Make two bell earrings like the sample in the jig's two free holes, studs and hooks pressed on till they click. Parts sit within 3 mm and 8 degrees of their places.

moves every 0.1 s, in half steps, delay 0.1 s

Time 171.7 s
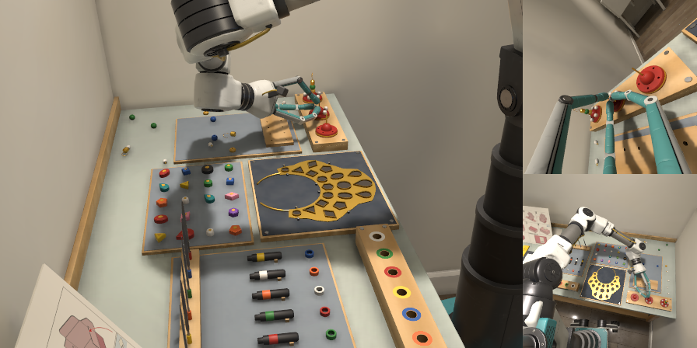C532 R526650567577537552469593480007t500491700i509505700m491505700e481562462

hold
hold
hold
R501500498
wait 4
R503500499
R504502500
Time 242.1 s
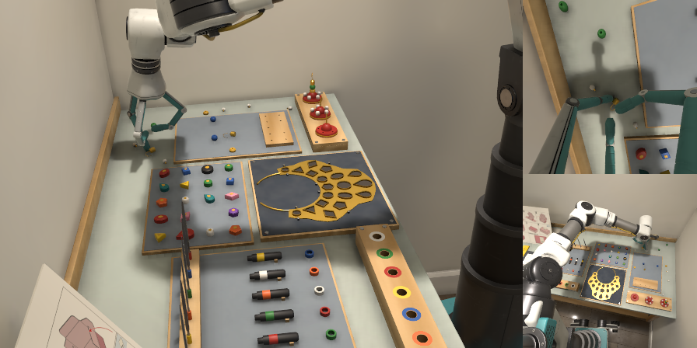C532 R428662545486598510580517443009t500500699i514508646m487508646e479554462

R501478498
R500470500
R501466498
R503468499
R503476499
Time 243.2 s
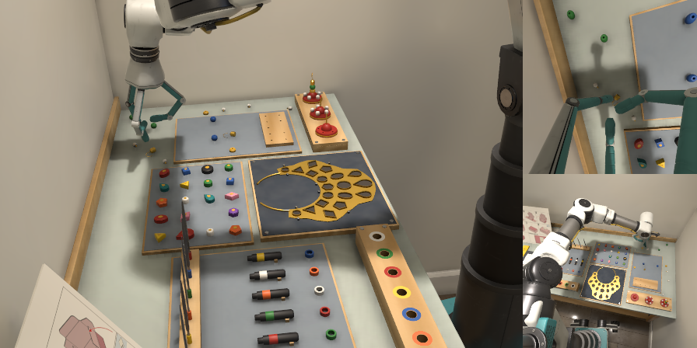C532 R428655545486599510578517440009t500500699i514508646m487508646e478550461

R521474480486590497500
R524482478484612496500
R527488476485624494500
R527492476488630493500e500502500
R526492478490632492500e501506503
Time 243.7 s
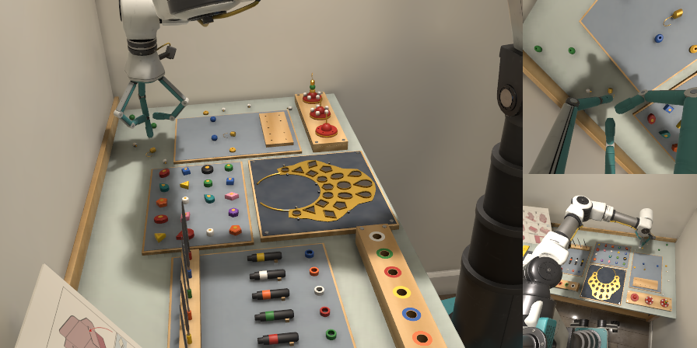C532 R433651541496600507514507401009t500500699i514508646m487508646e478548459

R524492478493634491500e500506504
R524494479496634490500e501506507
R524496479500634489500e501508507
R525496480503634488500
R527498476505632487500
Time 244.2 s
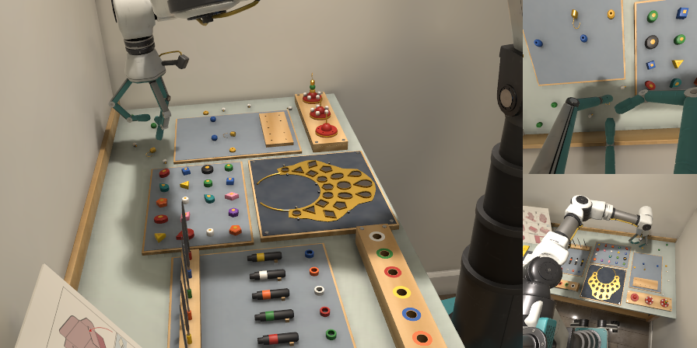C532 R438651537506600503436506424009t500500699i514508646m487508646e478548459

R527500476507628488500
R524504478510616487500
R523510481509598489500
R517520485506570491500
R512528492504544495500
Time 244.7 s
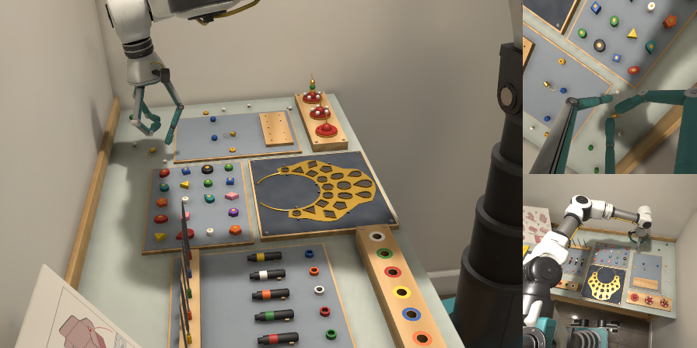C532 R443652533516599499401516495009t500500699i514508646m487508646e478548459

R506522496503524497500
hold
hold
R503498499500500500500
hold
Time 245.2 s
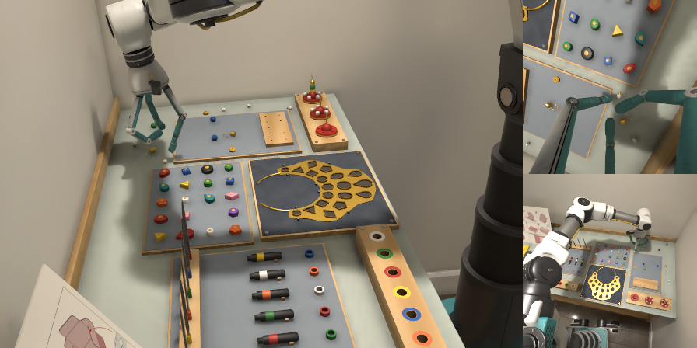C532 R444656532517598499402517510009t500500699i514508646m487508646e478550460

hold
hold
R497508492
R492520488
R492528488
R497526492
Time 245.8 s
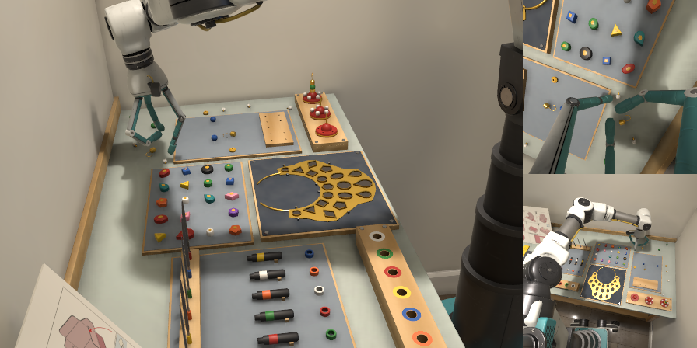C532 R442659531518598498402518510009t500500699i514508646m487508646e478551461

R502520496
R503512497
R498506499
R492500499
R485498500
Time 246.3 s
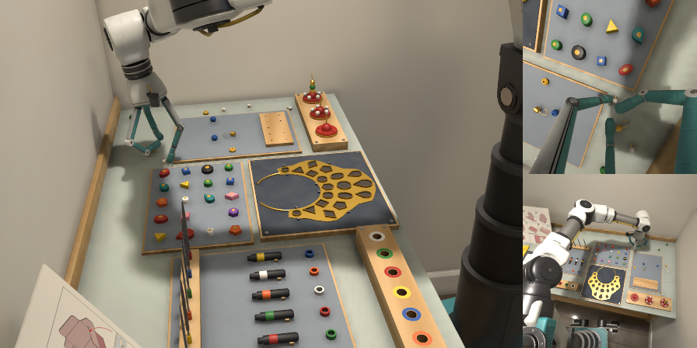C532 R442662531518598498402518510009t500500699i514508646m487508646e479553462

R482496501
R484498502
R487496501
R494492500
R501486498
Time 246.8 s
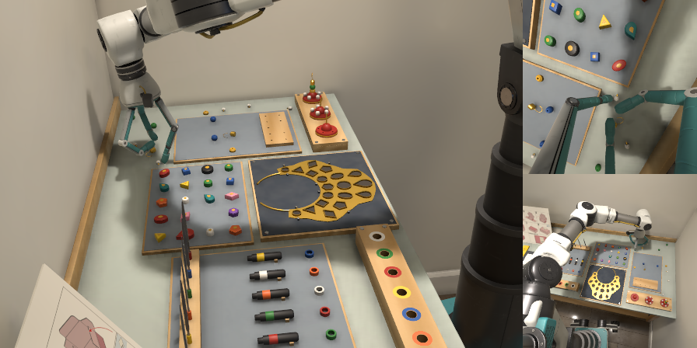C532 R438662531518598498402518510008t500500700i514508646m487508646e479554465

R505478498
R507470499
R511466500
R515468500
R515476500
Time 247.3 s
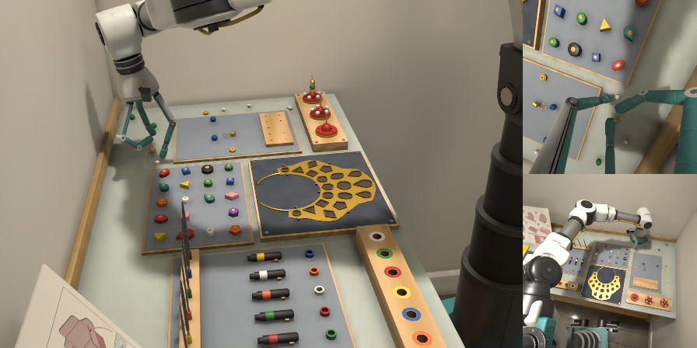C532 R439658531517598498402517510008t500500700i514508646m487508646e478551463

hold
hold
hold
hold
R514478508500498500500
R528462522501496498500
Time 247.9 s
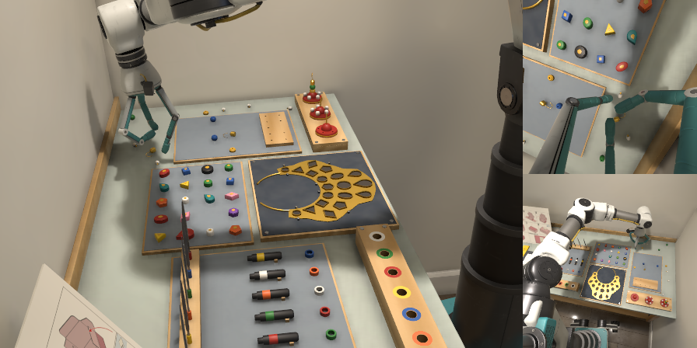C532 R440656531517598498402518510008t500500700i514508646m487508646e478550462

R559458550502494494500
R591466574502490490500
R617480595503486486500e502528531
R627488606502482484500e507540542
R631492608503480482500
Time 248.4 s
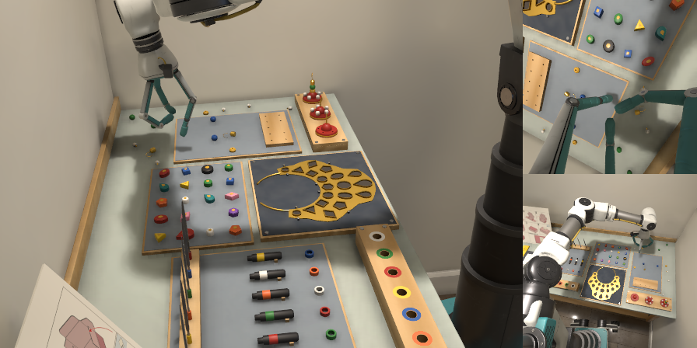C532 R458650547524597501403524503008t500500700i514508646m487508646e478552465

R630494609504480480500
R630496609502480479500
R630496609502478479500
R630496609502478479500
R631498608502480479500e522546567
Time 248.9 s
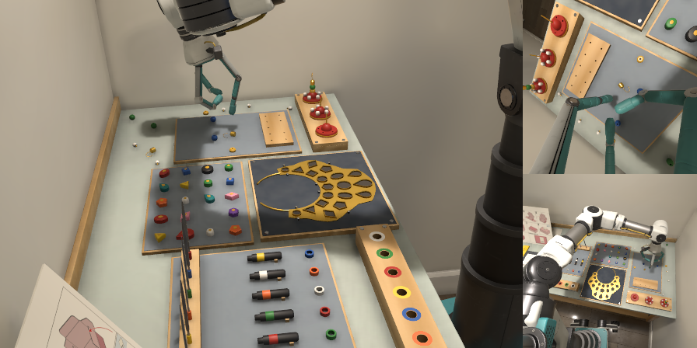C532 R482649567535593506407536490008t500500700i514508646m487508646e481560477

R631500608502482479500e529554572
R629502607501484481500
R618508598500486485500
R602518583500488489500
R571532555501492492500
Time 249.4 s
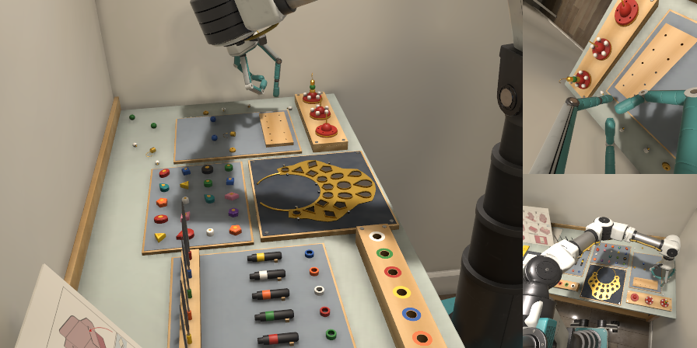C532 R508650590546588511414548480008t500500700i514508646m487508646e487570492

R540540529
R515532511
hold
R503506499
hold
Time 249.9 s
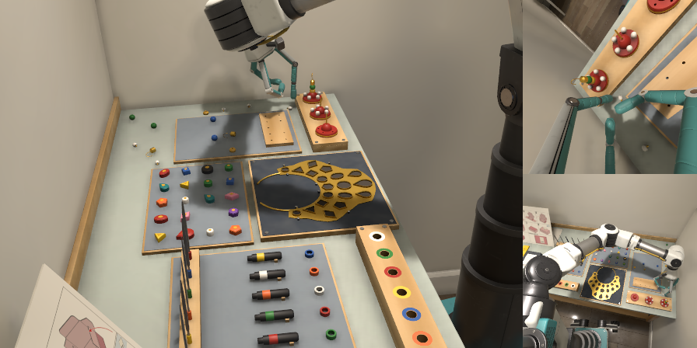C532 R515656595548587513416550478008t500500700i514508646m487508646e490573496

hold
hold
R506508481
R509518467
R510526465
